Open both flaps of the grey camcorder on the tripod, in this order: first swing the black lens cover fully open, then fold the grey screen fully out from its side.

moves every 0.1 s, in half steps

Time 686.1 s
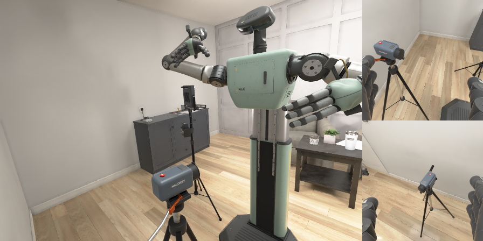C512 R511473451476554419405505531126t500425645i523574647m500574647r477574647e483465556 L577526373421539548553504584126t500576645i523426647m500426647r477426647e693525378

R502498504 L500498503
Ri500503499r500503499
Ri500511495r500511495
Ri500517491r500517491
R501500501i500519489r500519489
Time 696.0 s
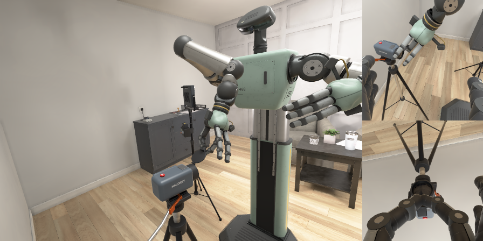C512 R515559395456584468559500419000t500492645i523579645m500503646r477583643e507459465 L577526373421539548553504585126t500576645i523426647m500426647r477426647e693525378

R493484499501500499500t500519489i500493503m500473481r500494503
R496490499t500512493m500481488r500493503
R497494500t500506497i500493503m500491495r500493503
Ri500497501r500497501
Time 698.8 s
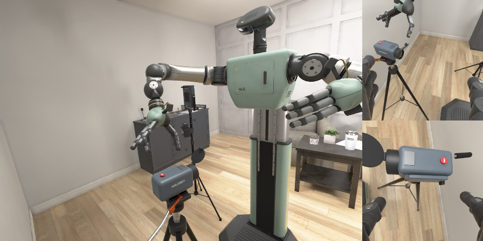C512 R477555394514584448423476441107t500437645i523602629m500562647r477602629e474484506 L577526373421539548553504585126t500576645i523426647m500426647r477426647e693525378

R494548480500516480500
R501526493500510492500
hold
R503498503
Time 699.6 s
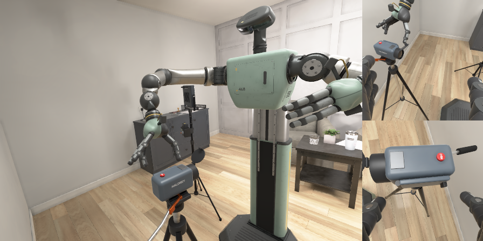C512 R476563390518583447417483447107t500437645i523602629m500562647r477602629e475490502 L577526373421539548553504585126t500576645i523426647m500426647r477426647e693525378

R504536484
R507536481e508518472
R508530483e508508472
R508522486e507508476
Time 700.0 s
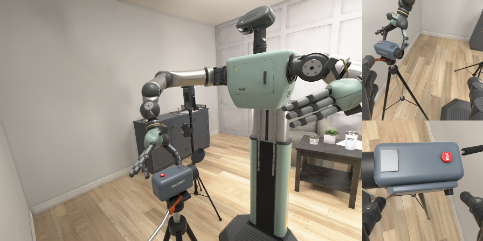C512 R477571386519582447417484446107t500437645i523602629m500562647r477602629e476493498 L577526372421539548553504585126t500576645i523426647m500426647r477426647e693525378

R508514489500500500500e507514479
R506510494e507510484
Re501504490
R501498501
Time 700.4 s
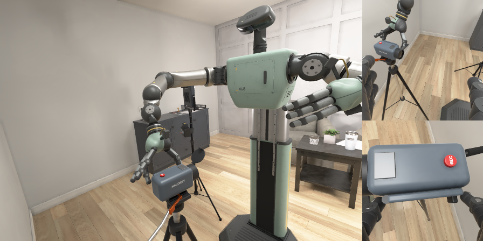C512 R479573384519583447417484446108t500436645i523602629m500562647r477602629e477495495 L577526372421539548553504585126t500576645i523426647m500426647r477426647e693525378

hold
Rt500505500m500498500
Rt500508500m500495500
Rt500511500m500491500
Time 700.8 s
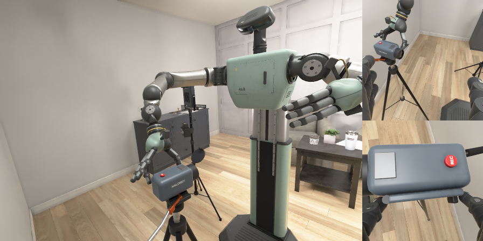C512 R479573384519583447418484446100t500441645i523602629m500559647r477602629e477495495 L577526373421539548553504585126t500576645i523426647m500426647r477426647e693525378

Rt500510500m500490500
Rt500498500m500495500
Rt500508502i500499501m500484501r500498502
Rt500520502i500496504m500468499r500494505
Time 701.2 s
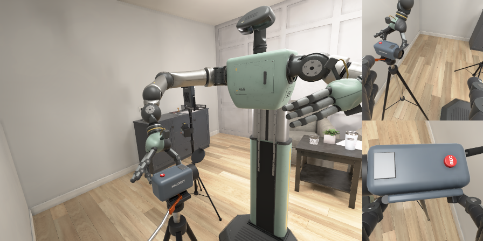C512 R479573384519583447418484446094t500440645i523602630m500552647r477602630e477495495 L577526372421539548553504585126t500576645i523426647m500426647r477426647e693525378

Rt500530500i500493506m500457494
Ri500493506r500494505
R500498506500506500500t500535497i500493505m500456491r500494505
R500498508500512500500i500493505r500493505
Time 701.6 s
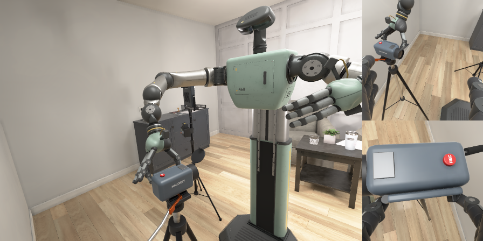C512 R478573384518583447416484448092t500441645i523593637m500551647r477594636e477495495 L577526372421539548553504585126t500576645i523426647m500426647r477426647e693525378

R497498511499520501500r500493505
R496498516499526501500i500494504
R493498519500532500500i500495503r500495503
R493498519499534499500
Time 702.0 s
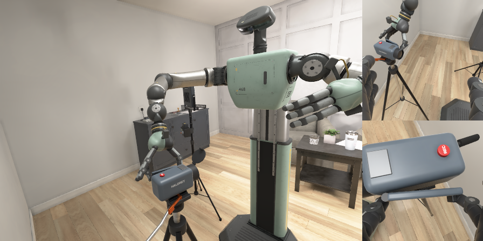C512 R478573386509583445409484461092t500441645i523587641m500551647r477588640e475496499 L577526372421539548553504585126t500576645i523426647m500426647r477426647e693525378

R495496517497532500500i500497502e495526520
R497496514499528501500t500525500m500467496r500498501e497532514
R497498509500518500500t500509501i500500499m500489500r500501500e500526506
R497498503t500501500i500501499m500501500r500502499e501516499
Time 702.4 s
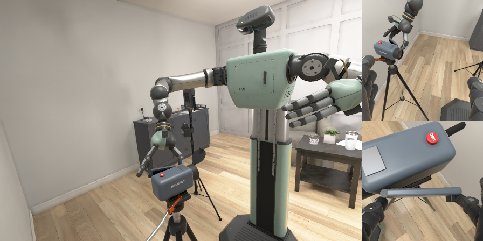C512 R477573389499583444403484479093t500439645i523584642m500550647r477587641e474501503 L577526373421539548553504585126t500576645i523426647m500426647r477426647e693525378

Rt500500501m500502500e501508499
Rt500500501r500501499
Rt500501500m500502500r500501499
Rt500499500m500504500r500501499
Rt500497500i500505497m500507500r500508495
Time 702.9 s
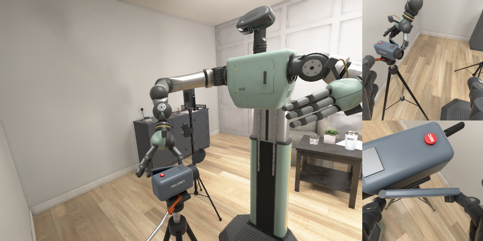C512 R477573389499583444403484479098t500437645i523586641m500553647r477583644e474502503 L577526373421539548553504585126t500576645i523426647m500426647r477426647e693525378

Rt500495500i500511493m500510500r500511493
Rt500495500i500512492m500509500r500517488
Ri500509493r500511491
Rt500497500i500506495r500506495
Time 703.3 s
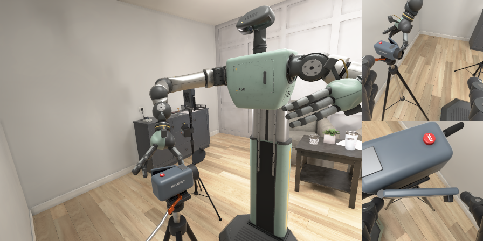C512 R476573389499583444403484479112t500434645i523598634m500563647r477596635e474502503 L577526373421539548553504585126t500576645i523426647m500426647r477426647e693525378

Rt500498500r500504497
R503498503i500504496r500503497
R500496506t500499500r500504497e500508503
R499494507t500499499i500502498r500505496e501518501
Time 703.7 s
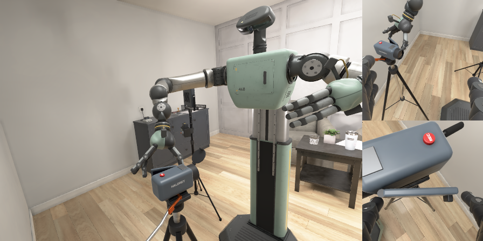C512 R476573389499583444403484479113t500433645i523600632m500564647r477599633e474503504 L577526373421539548553504585126t500576645i523426647m500426647r477426647e693525378

R499494507t500500499i500504496e501516501
Rt500501500i500504496
Rt500502500
hold
hold
